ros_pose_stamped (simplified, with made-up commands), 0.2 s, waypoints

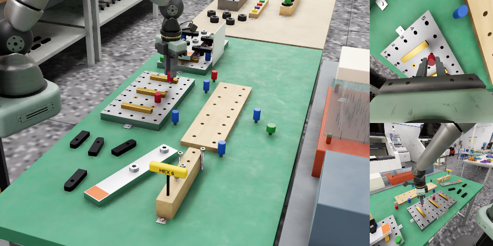R 428 -289 898, -1 0 -100, -17 -98 0, 20. Base. Camera -693 -1235 1547, 68 53 -50, 63 -78 3
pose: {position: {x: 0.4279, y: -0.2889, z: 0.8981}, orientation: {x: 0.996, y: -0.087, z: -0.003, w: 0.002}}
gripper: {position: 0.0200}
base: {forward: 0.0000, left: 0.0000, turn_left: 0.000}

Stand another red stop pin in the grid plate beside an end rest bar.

pose: {position: {x: 0.4271, y: -0.2896, z: 0.8921}, orientation: {x: 0.996, y: -0.087, z: -0.002, w: 0.001}}
gripper: {position: 0.0000}
base: {forward: -0.0002, left: 0.0000, turn_left: 0.000}
